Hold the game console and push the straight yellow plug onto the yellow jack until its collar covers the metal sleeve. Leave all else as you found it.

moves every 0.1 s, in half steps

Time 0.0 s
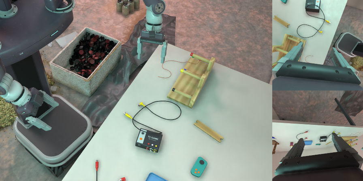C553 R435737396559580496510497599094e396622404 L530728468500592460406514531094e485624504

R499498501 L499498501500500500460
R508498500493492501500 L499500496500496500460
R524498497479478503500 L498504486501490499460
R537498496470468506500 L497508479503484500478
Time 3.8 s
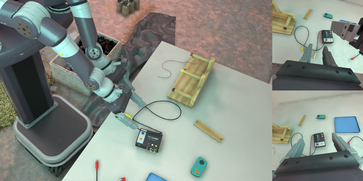C553 R518732397573565478471501404094e429645425 L508739427562570466452500412036e448647486

R497496503
L496498501
hold
R497498503
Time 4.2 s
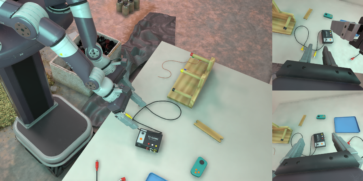C553 R518731397573564478471501404094e428646426 L508739427562570466452500412036e448646486

hold
R499498501500500500500
R499504501 L499504501
R499516501e501520499 L499516501e501518499
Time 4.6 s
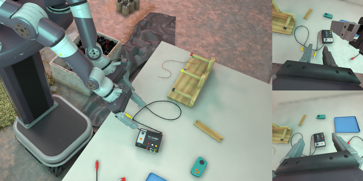C553 R518732398573565478471501404094e427647426 L508739427562571466452500412036e448647486

R499530501e500534500 L499530501e501532499
R497542500e501544499 L499542501e501542499
R499544501e501546499 L500544500e501546499
R499548501e501550499 L499546501e501548499
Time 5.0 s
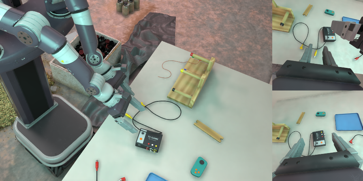C553 R518741397573565478471501404094e428656426 L508748427562571466452500412036e448655485

R497544503e501546499 L499544501e500546500
R496540501e501544499 L499540501e500544500
R499542501e501546499 L499542501e501544499
R499542501e501546499 L497542500e501544499
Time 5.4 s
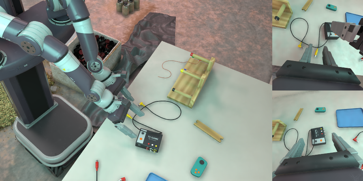C553 R518751398573565478471501404094e428666426 L508758427562570466452500412036e448665485

R499540501e500544500 L497540500e500544500
R499540501e500544500 L499540501e500544500
R499536501e500540500 L499536501e500540500
R499526501e499532501 L499526501e500530503
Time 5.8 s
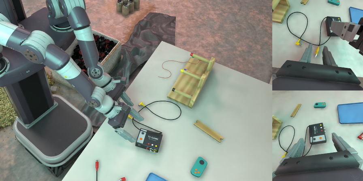C553 R518760398573565478471501404094e428675426 L508767427562571466452500412036e448675485

hold
Re499506499 Le501504499
hold
hold
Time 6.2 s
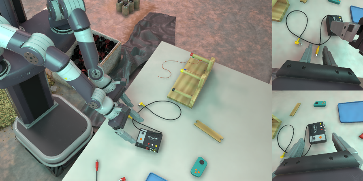C553 R518761398573565478471501404094e427677426 L508768427562570466452500412036e448676486

hold
L505512490500512500500
L511524482500522500500
L509528486500524500500
